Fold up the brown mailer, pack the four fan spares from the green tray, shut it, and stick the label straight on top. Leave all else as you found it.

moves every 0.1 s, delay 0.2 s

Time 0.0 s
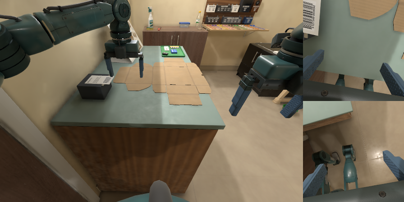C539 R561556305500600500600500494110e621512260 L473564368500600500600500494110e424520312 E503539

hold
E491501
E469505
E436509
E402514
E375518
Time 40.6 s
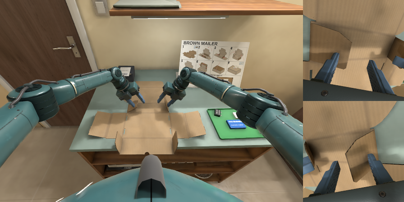C545 R513633374453588500588547499055e571567307 L482632374547588500588453499056e423561310 E500545

R498503500 L502503500
R505489500500500499500 L495489500500500501500
R510477500500500498500 L489477500500500502500
R515467501500500495500 L484467500500500505500
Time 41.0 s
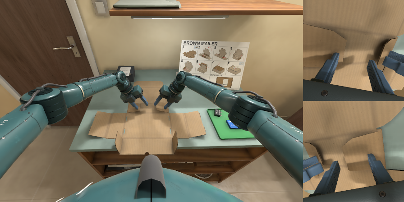C545 R511635373454589500589546499055e567569307 L484634373546589500589454499055e427563310 E500545

R516464500500499492497e516475505 L483465499500501508518e485471503
R513474497501496489500 L486474499501505511500
R508487493502491487495 L491488497502511513527
R507492487503483482500 L492493494504520518500
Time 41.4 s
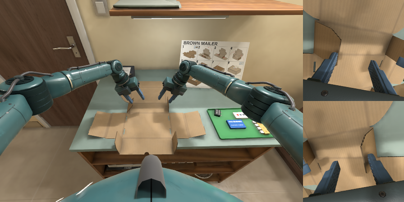C545 R517623374462592500592538501055e573562308 L478622374539592500592461498066e421555310 E500545

R507489481505476477500 L490492492506529523517
R504490473507470477500 L491492492507536522500
R501493468509466480500 L494495492507541518508
R496498464510462486500e515487498 L497498494507545511500e500489501
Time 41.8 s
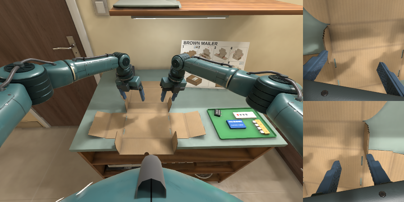C545 R520619367489599499595511529050e573555310 L475619371511599499593489464096e425548312 E500545

R491500459510459490500e518488496 L500501494505547506506e494492499
R489501457509458492500e517492496 L501503494504547503500e492497497
R488502456509458493500e514494496 L503506493504546502500e490501498
R489503457509460494500 L503515494503538502500e495506499
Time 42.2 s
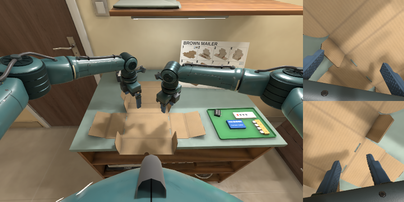C545 R518618351505599514564486575050e579550309 L474618368498600506551506414110e425543313 E500545

R488504456509463494500 L503526495502529502500
R488509457509472495500 L503537497501517501500
R487516456510481496500 L503542498501507500500
R486521456510491498500 L503538499
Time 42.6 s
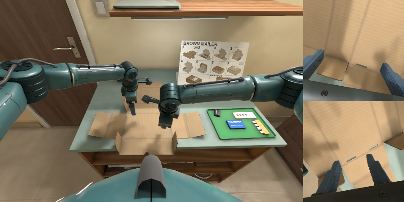C545 R513619333502596530513470595050e584548308 L475627366500599510502510401110e423546312 E500545

R486523457510497499500 L501528499
R488525463509500500500 L500517500
R491525472508501500500 L500509500
R495526485e485521499 L500504500
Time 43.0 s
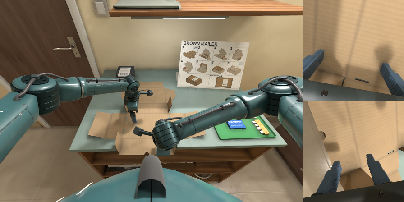C545 R506629314500589545500455589050e576558309 L476641365500599510499510401110e427556311 E500545

R498526496502500500500e491514498 L500504500e501499502
R500524503
R502522505
R501517505
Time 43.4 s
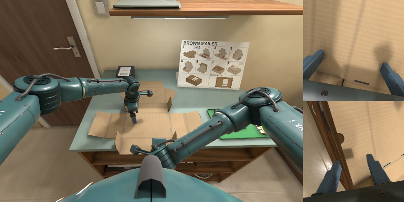C545 R505638310500587550500450587050e571564309 L476641365500600510499510400110e427556312 E500545

R501512503
R500506501
hold
hold
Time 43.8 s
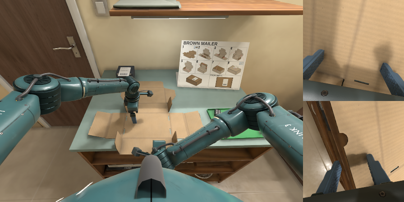C545 R505645311500587550500450587050e571568307 L476641365500600510499510400110e427555312 E500545

R499499502 L500506500
R499497505 L500508500
R498494508
R498490509
R498485509499501500500
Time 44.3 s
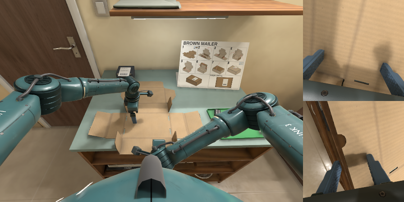C545 R505644313500587550501450587050e571567308 L476641366500600509499509400110e427556312 E500545

R499481508498501500500
R499478511497500500500
R499478515495500500500
R499480519493500501500e507480503
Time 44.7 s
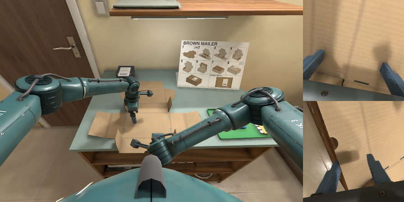C545 R505638315501588547501453588052e572563309 L476641366500600509499509400109e428556312 E500545

R499483522490500501500e507481502
R499489524488501501500e505483502
R500495526486501500500e503490501
R500502525485501500500e502498500
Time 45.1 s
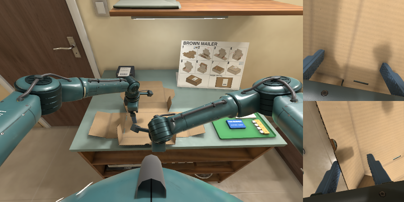C545 R505630322501595532500468595052e576554310 L476641366500600510499510400109e428556312 E500545

R501507523484501501495e498503500
R501513516486500501500e496506500
R501516509489500500482
R500518501492500500500
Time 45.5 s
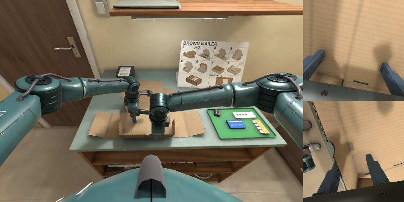C545 R505631330500599512501488599048e575553310 L476641366500600509499509400109e428556312 E500545

R500517496494501500479
R500517494496501500500
R501517495498500500492
R501513497
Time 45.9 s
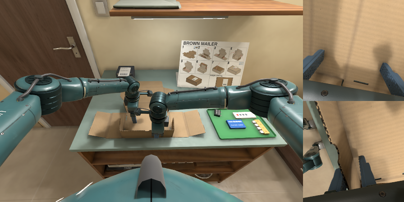C545 R504637329500600500501500600019e573557310 L476641366500600509499509400109e428556312 E500545

R501510499
R500509499
R500509499
hold
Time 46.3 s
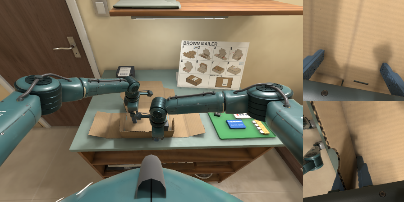C545 R504642327500600500501500600015e573561309 L476641366500600509499509400109e428556312 E500545

R501506499499500499485
hold
R501506498
hold
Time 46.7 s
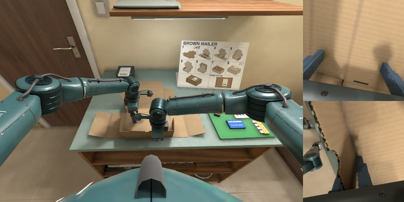C545 R504643328500600501501499600010e573561309 L476641366500600509499509400109e428556312 E500545

hold
hold
R501510495 L496501504499500500500
R501514495 L491494509497500500500
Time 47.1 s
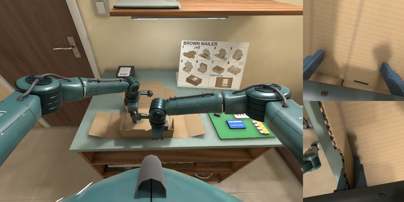C545 R504642328500600502500498600003e573561309 L476641366500600509499509400110e428556312 E500545

R501515495 L485486518496500501500
L482481524495500500500
L479486522496500500500
L477494515498500500500
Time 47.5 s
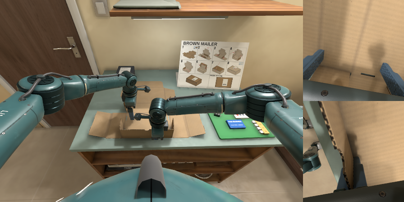C545 R504643328500600502500498600003e573561309 L472637371500600503499503400110e429556313 E500545

L481500504
L485500495
L492497488
L497492485
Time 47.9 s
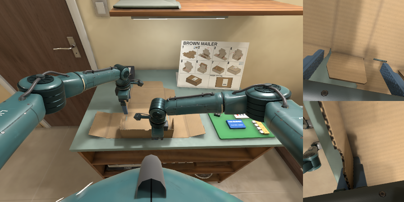C545 R504642328500600502500498600003e572561309 L463635374500600500499500400110e430556313 E500545

L500487482e478485497
L501485479e480483497
L501485476
L500488473497500500494
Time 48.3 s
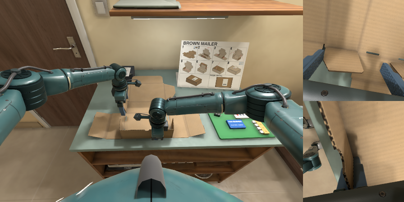C545 R504642328500600501499499600003e572561309 L462629369500600502499502400110e420551311 E500545

L500492471
R501515497498502500500 L500496470497500500480
L500502471
L499508472496500500478
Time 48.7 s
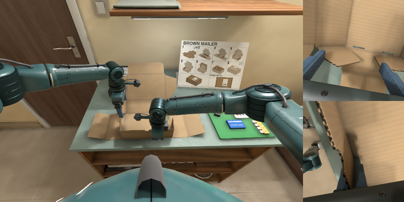C545 R504642328500600501499499600003e573561310 L462623359500600503499503400102e411545309 E500545

L499513478e494501497
L499515484
L500515492
L499514496497499500478
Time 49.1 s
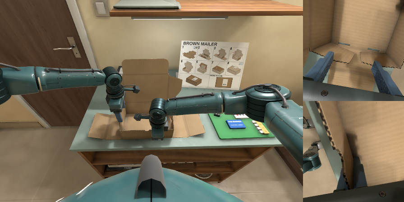C545 R504643328500600502500498600003e572561310 L462624349500600503499503400074e405544307 E500545

L499513499
L499511500
hold
hold
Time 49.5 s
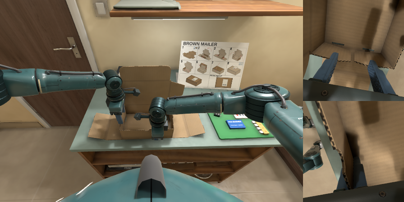C545 R504643328500600498500502600003e572561310 L462625347500600499500499400055e405544306 E500545

hold
R501507498501502500522 L498511504
R501499499 L498513504
R501489501 L498513504
R500478503502501500507 L498513503501500501506
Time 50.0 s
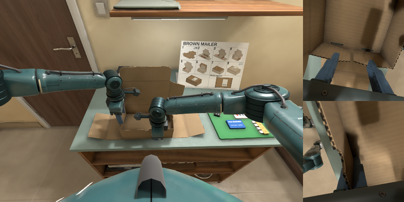C545 R504643327500600498500502600007e572561310 L462625347501600499500499400054e405544306 E500545

R501465502501502500500e509478503
R505455503500505500489e511472503
R516456507500514500500
R529466511499524500495
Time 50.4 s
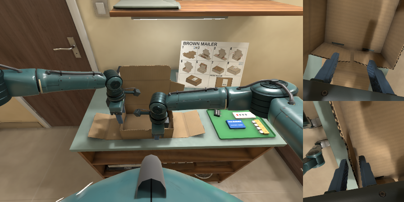C545 R505633327500600500502500600022e574556310 L462625347500600500500500400057e405544307 E500545

R542480515498535501500
R552491518498542502500
R557500518496543505500e546499475
R558506519494542508500e545502471
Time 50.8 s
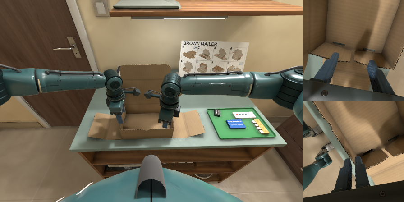C545 R516618331499600500534501594008e586548308 L462625347500600501500501400057e405544306 E500545

R557511519492539513500e543508466
R557514519491538516492e540511463
R558517519491537518500e534510464
R555518518492534519500
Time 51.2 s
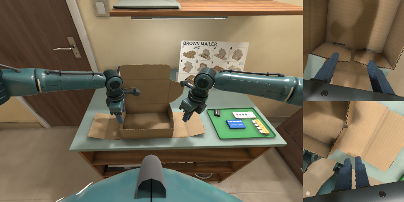C545 R540619338486599496581514556008e605549295 L462625347500600501500501400057e405544306 E500545

R549523516493527521500
R542530511494519523500
R528534507497510521500
R512532504499504516500
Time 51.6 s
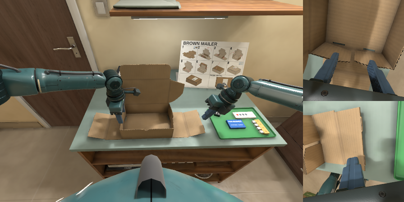C545 R565628344453588498588547506000e618557279 L462625347500600501500501400057e405544306 E500545

R500525502500501509500
R496517501500500503500
R496508502
hold
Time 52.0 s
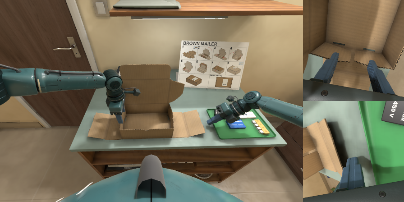C545 R570639345436577500577564499000e615565279 L462625347500600501500501400057e404544306 E500545

R499501502
hold
hold
hold
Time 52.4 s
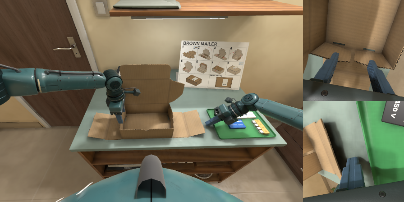C545 R569640345436577500577564500000e615565279 L462625347500600501500501400057e405544306 E500545

R500502502
R500503503
R499503503
hold
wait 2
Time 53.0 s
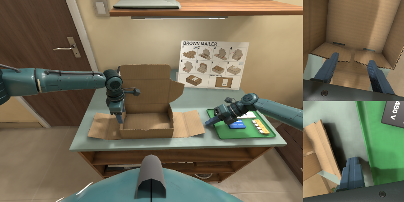C545 R569641346436577500577564500000e615565279 L462625347500600501500501400057e405544306 E500545

R495501502
R489501503499499500500
R482499504
R476495504500498499500
R472489503500499497500e498491508
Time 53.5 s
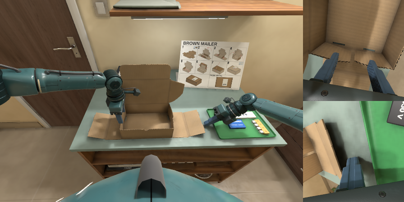C545 R567641346436577500577564500000e614566280 L462625347500600501500501400057e405544306 E500545

R471482503500499495500
R472477502500500493500
R472476501500500490500
R471477501500500487500
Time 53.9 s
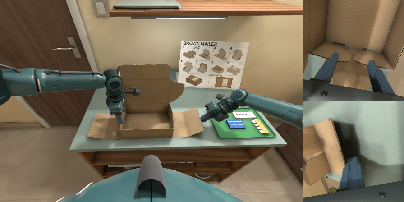C545 R557636347439579499579561501000e613563283 L462625347499600501500501400057e405544306 E500545

R469479501499500486510
R468482501499500486506
R467485500500500485511
R467490500500500484500e473483527
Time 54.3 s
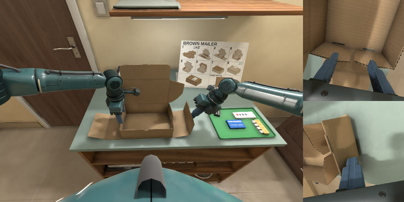C545 R545626347454589499589546501003e611555288 L462625347499600501500501400058e405544307 E500545

R468494500499500484518e467483529
R470497501499499484500
R474500501500500484500
R481502501500500488500
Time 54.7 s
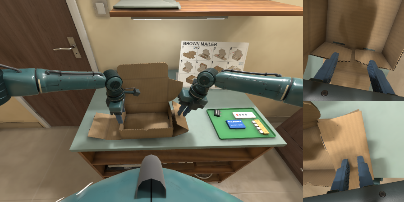C545 R532620346476597500597524501021e600548299 L462625347499600501500501400057e405544306 E500545

R488502502500500492539
R494502502
hold
hold
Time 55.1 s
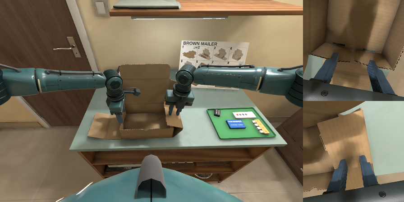C545 R524620346494600500600506502030e588545307 L462625347500600501500501400057e405544306 E500545

hold
hold
R499503502
R497507503502500499500
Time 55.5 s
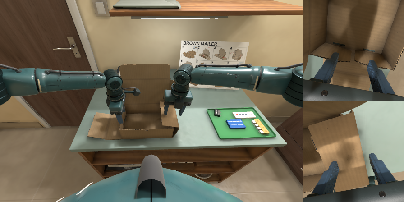C545 R524620346495600500600505502060e588545307 L462625347500600501500501400057e405544306 E500545

R495512504505500498500
R491516505510501498500
R489519506513501498500
R490520507515500497500
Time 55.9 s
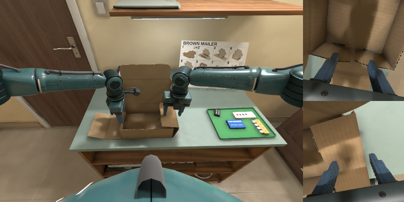C545 R523622347496600504600504502060e587546307 L462625347500600501500501400057e405544306 E500545

R493520507515500497495
R499521507515500496500
R504526507514500495480e492509502
R508523507511500495500 L498514501
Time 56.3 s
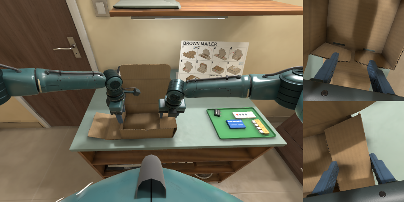C545 R519628349499597525600500502060e584548309 L462625348500600501500501400057e405544307 E500545

R509516506508500495481
R509510505506500494500
R510507504505501493481
R510504504503501494500
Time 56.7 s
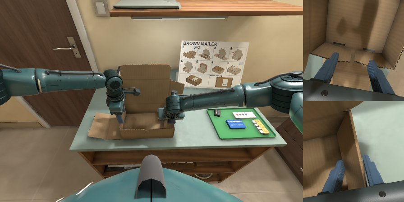C545 R520636350504591541600494503033e583552309 L462625347500600501500501400057e405544306 E500545

R508502504501501495490
R506500503500501496490
R506499503500501496490
R505500503500501497490
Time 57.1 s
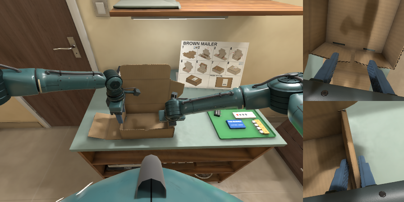C545 R523636351508589545599489503021e582552309 L462625347500600501500501400057e405544306 E500545

R505502503500501497491
R505502503500501497492
R504502503500501497492
R504502502500502497493
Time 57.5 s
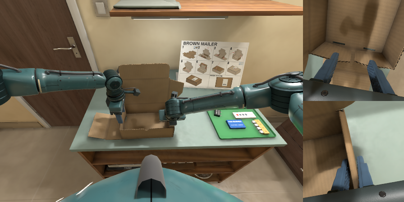C545 R523636351509589545599489503015e582552309 L462625347499600501500501400057e405544306 E500545

R504503502500502496493
R504503502500501496494
R504503502500501496494
hold
